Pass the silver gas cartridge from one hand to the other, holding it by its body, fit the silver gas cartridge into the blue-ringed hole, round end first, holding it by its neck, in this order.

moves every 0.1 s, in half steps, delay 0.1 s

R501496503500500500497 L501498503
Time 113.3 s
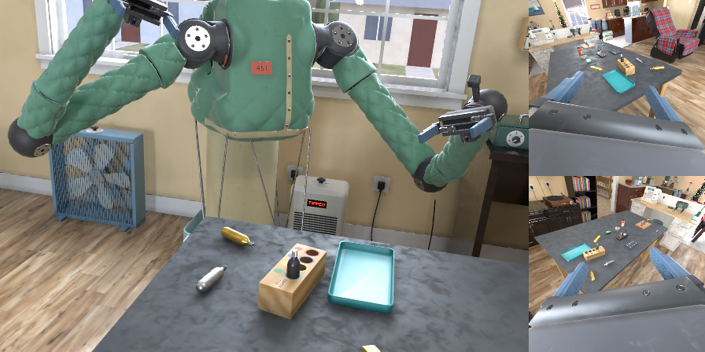C521 R448528532539530413420465452110e353611599 L605578523432515428435534568110e651648660

R508508495501504498500 L494496498
R518528481503510497490 L483494489505500498493
R529552460506520494500 L466492477508502496500
R539572444510528491494 L452490468510502495494
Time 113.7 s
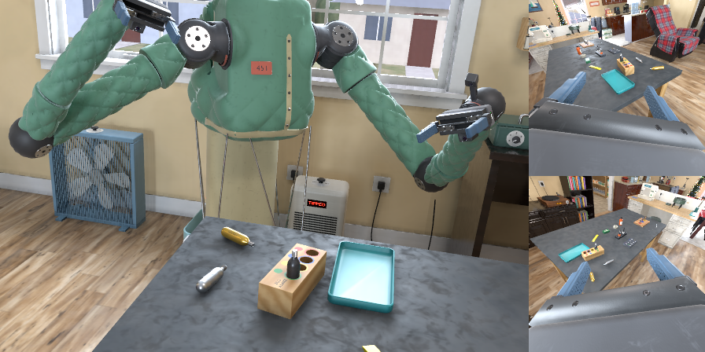C521 R450533528535531412417467456100e353611599 L603577521432518429436534569103e651647658

R547586434510530489500e544526465 L446490461513502494500
R547588434510532489493e563542455 L446488461513502494495
R548586437510532489500e575546452 L445488463513502494500
R551586435512532490493e585554452 L443486464513502494495
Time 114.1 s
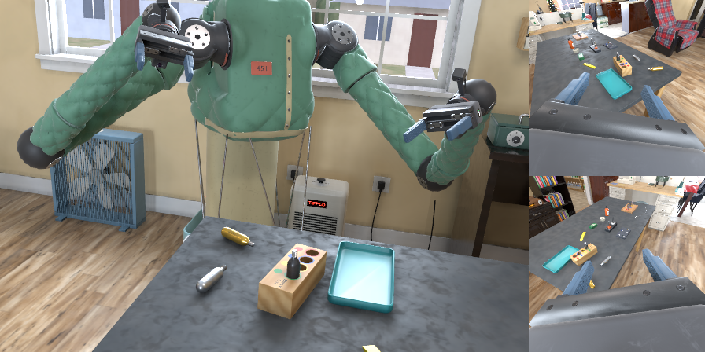C521 R459552513517536408406478474087e361616592 L591576512432527432439530573092e649641646

R548584437512532490500e565524455 L445486465511500493500
R548586438510532489494e534488459 L447488464513500494494
R544582442510530489500e505446455 L446486466513502494500
R543574445510528491500e494414447 L451488470511502493500
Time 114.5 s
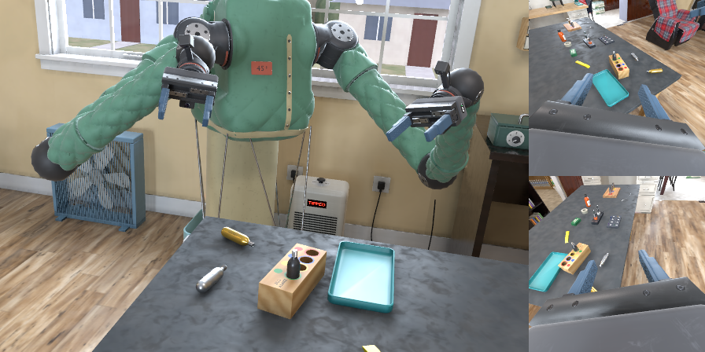C521 R470572498498543410401488496074e374620583 L578574503433537436441525577081e645634633

R538570448510526491495e501412445 L455488471508502495495
R540578442510528489500e523430442 L452488468510502495500
R544584437510528489493e546456442 L446488466513502494495
R543584435512528490500e565480445 L447488464513500494500
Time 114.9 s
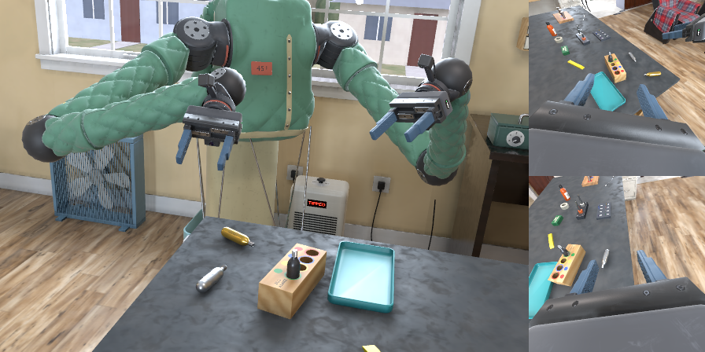C521 R479589485482550415402494517062e375603571 L567572495434545440443521579071e640627621

R540582429512526490491e573498450 L445486463513500494495
R536578424510522491500e572508458 L445486465511502493500
R530574422506518494496e563496461 L446486466511502493500
R519554437504512495500e542474466 L458488474510502495500
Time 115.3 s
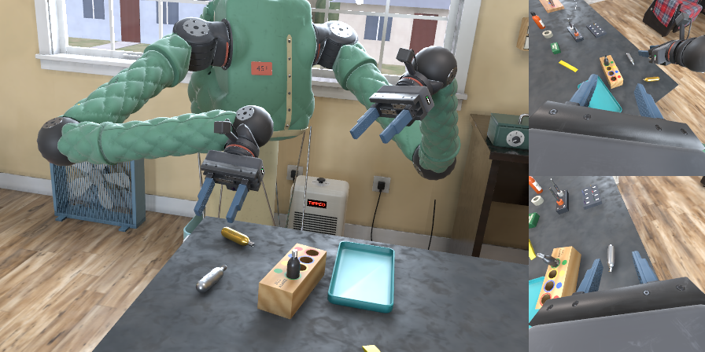C521 R487608468470558424406499535049e388601560 L554570487435554446445516582066e632617609

R511534453e525464473 L472488484505500498500
R504514476501502498500e517476483 L487492495503500499500
Re511496493 L497494503500500500497
L501496503500500500500
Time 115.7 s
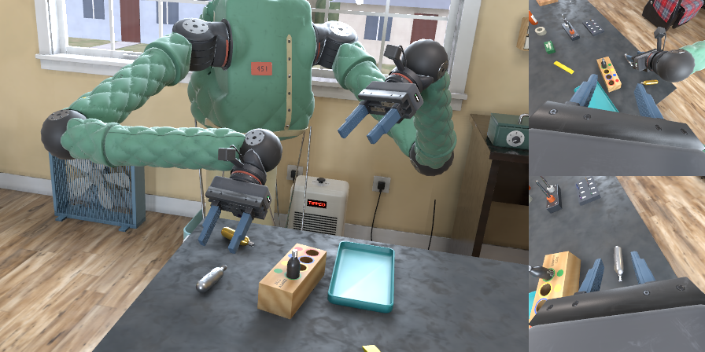C521 R489616459468559426408500540049e393594555 L549569483436557449446514583066e628612603

R501496503 L501498503
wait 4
L501496503
L501496503
R502492505 L502494505
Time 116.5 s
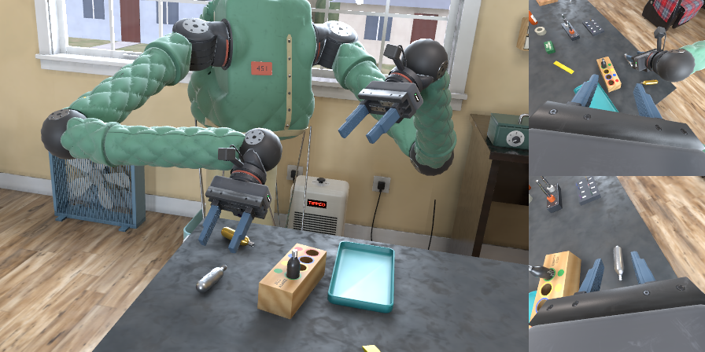C521 R489616459468560426408500540049e393594555 L549569483436557449446514583063e627612603

hold
hold
hold
R497518490500498500496e505488493 L501496503
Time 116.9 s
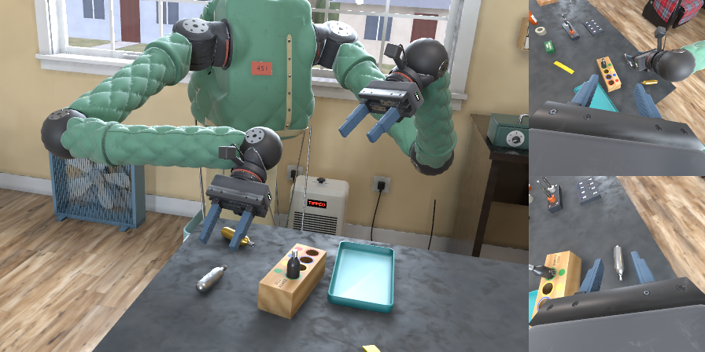C521 R489615460468560426408500539049e393594555 L549569483436557449446514583063e628612603

R494540476500498500493e505486493
R489546471e510504497
R491546473e513516498
R492534480
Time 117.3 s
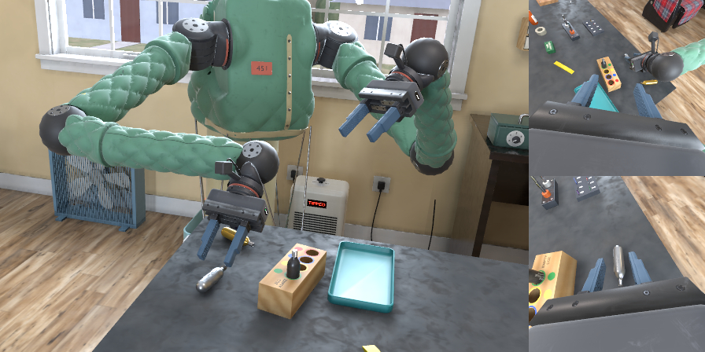C521 R488622455469560426408500539042e393592555 L549569483436557449446514583063e628611603

R496520488
R499506497500498500500
R499500502
hold
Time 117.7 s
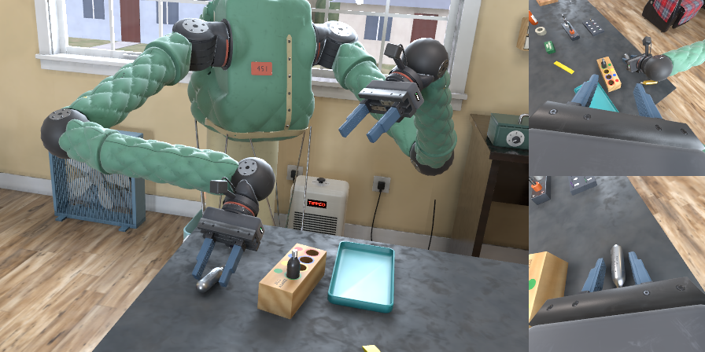C521 R486629452469560426408500538042e393593555 L549569483436557449446514583063e628612603

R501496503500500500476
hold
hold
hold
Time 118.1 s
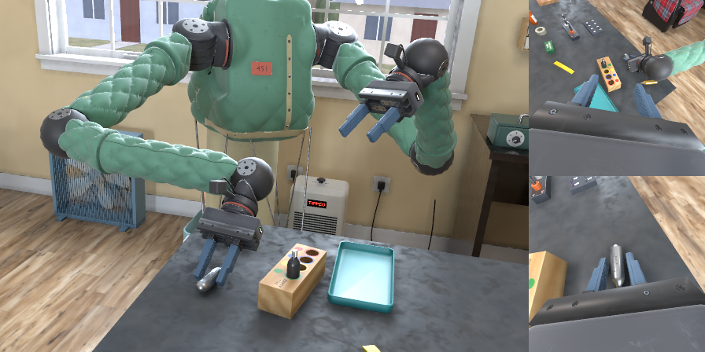C521 R486629452469560426408500538022e393594555 L549569483436557449446514583063e628612603

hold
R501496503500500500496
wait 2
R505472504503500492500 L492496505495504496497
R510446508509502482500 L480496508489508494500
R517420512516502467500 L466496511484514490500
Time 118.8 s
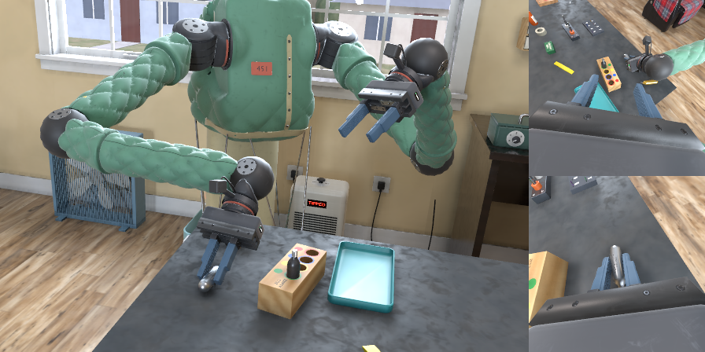C521 R487627452471561427408501538021e393593555 L549569483436557449447515583063e628612603

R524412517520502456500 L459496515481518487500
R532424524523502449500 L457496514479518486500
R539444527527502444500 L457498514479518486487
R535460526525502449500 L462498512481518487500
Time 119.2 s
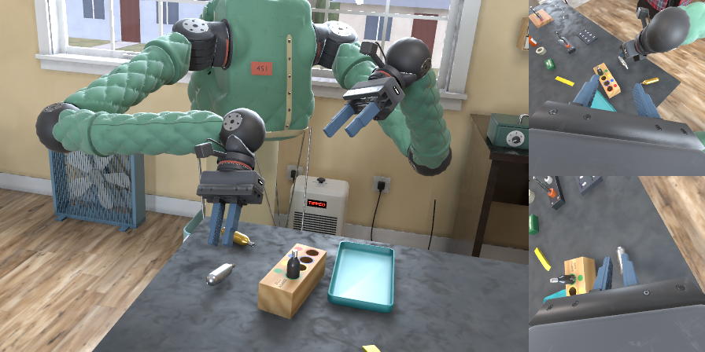C521 R492611455491577437412524541017e390590555 L540569486435556449459531586060e626612602

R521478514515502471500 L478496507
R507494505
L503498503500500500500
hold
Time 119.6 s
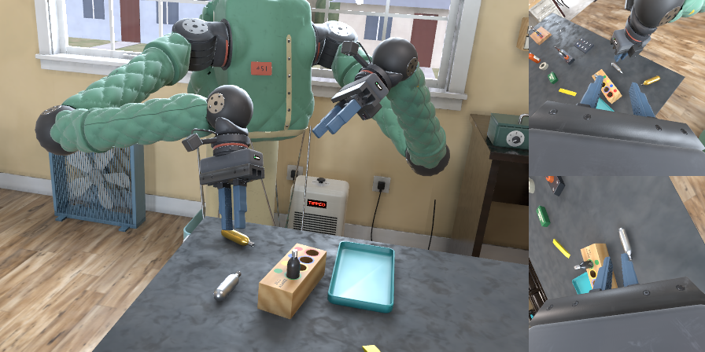C521 R496606458509584446420539546017e390592556 L535569487434556449468540586047e624612601

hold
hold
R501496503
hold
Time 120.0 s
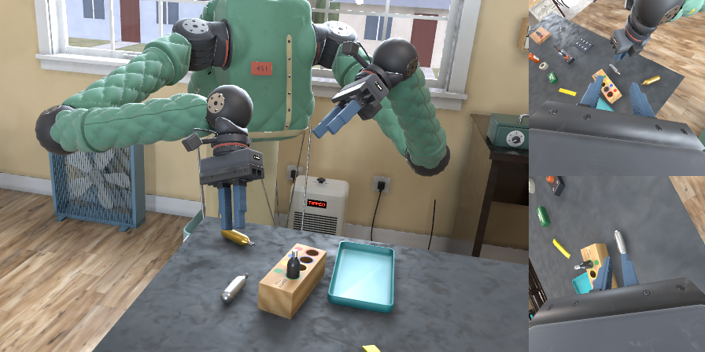C521 R496606458509584446420538546017e390592556 L535569487434556449468540586047e624612601

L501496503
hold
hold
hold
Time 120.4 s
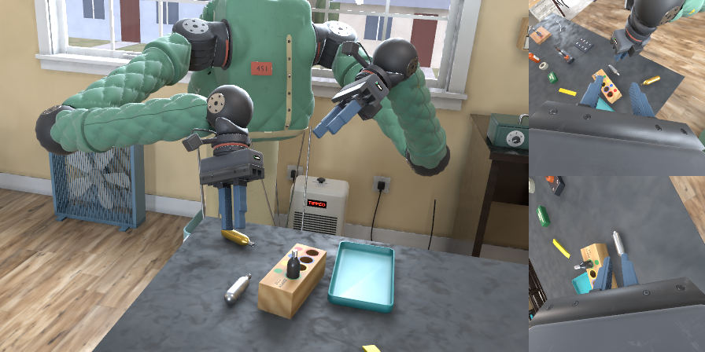C521 R496606458509584446420538546017e390592556 L535569487435556449468540586047e624612601

R503502499494498511506
R506510496488494521516
R512518491480490533500
R513524488474488544527
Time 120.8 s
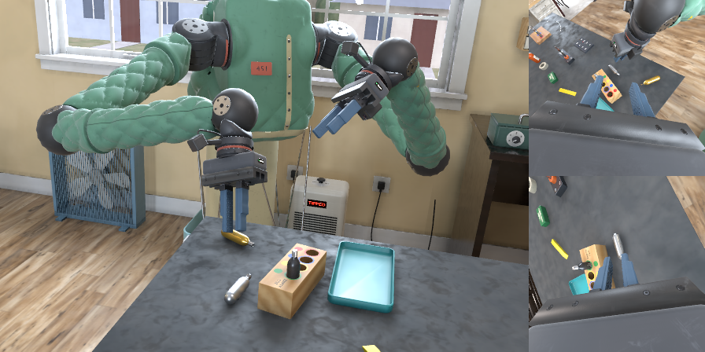C521 R497607457504582443416534543017e391591555 L535569487435556449468540586047e624612601

R516526486472486549500
R514522486473486546524
R510518491478490537500
R508510495484492526500
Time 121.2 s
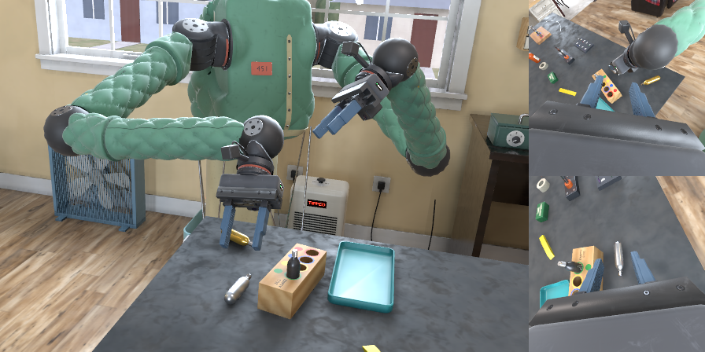C521 R499614454485567427405510529049e397591552 L535569487434556449468540586047e624612601

R507502498491496514500
hold
R501496503499500502500
hold
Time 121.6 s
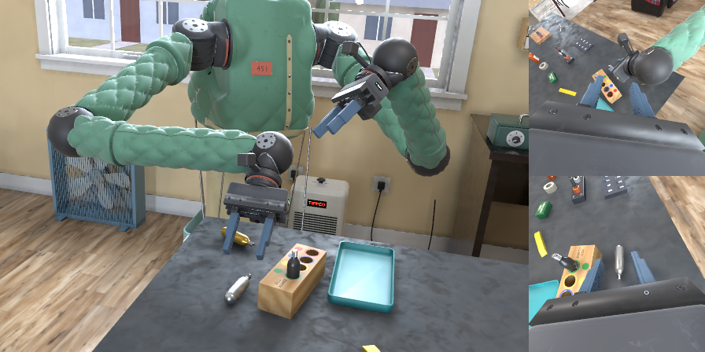C521 R501615453480559422403500526049e399591552 L535569487435556449468540586047e624612601

R500500500500500500496
R496518488500498500500
R494536475500494500493
R494546470500494500500
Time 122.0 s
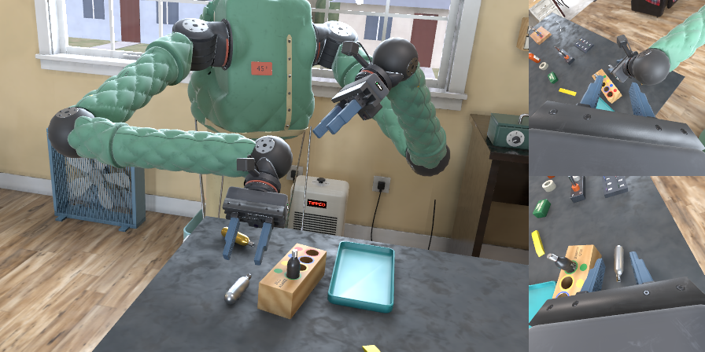C521 R500619450480559422403500524042e399592552 L535569487435556449468540586047e624612601

R495544473500496500500e513514498
R495534479
R497520486
R499508496
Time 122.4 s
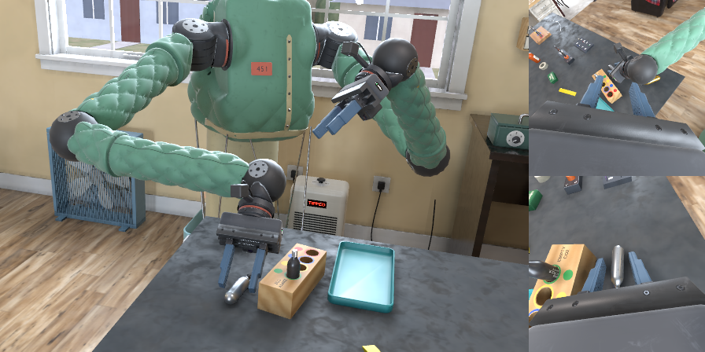C521 R499628444482559421402500522042e399594552 L535569487435556449468540586047e624612601

hold
hold
R501496503500500500476
hold
hold
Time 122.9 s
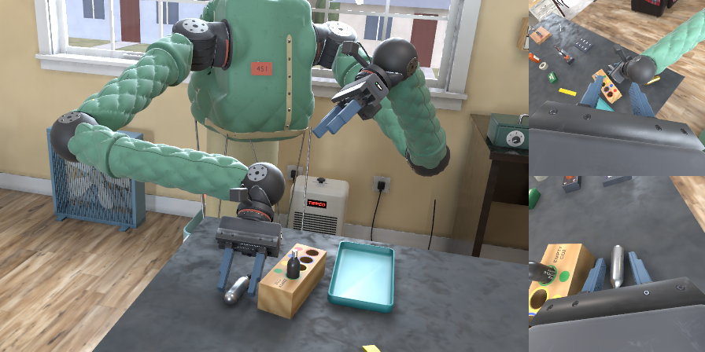C521 R499629444482559421402500522042e399594552 L535569487435556449468540586047e624612601

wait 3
R501496503500500500496
hold
hold
R502472505505500493500 L499498504496502499487
R507446509510502484500 L494498504493504495489
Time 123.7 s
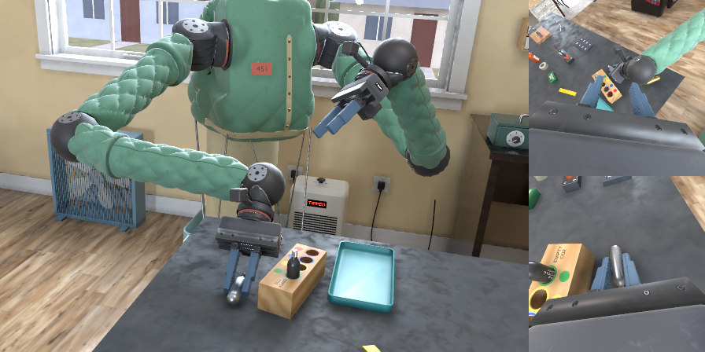C521 R499629444482559421402500522021e399594552 L535569487435556449468540586047e624612601

R512422515517504470500 L490496505490508492500
R519414524524506458500 L488494504488510491500
R523420530529506449500 L487496502486510491500
R530440534532506446500e503500499 L487498502486510491500
